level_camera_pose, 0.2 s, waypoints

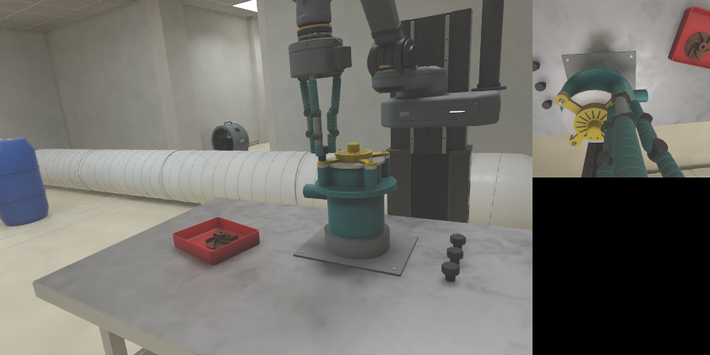R 100 115 690, 1 100 0, -99 1 -14, 25. Camera 1104, -2 23 97, 100 9 0
R525529423501600500401501486025

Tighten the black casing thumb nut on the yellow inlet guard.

R525529423500600501407500537016
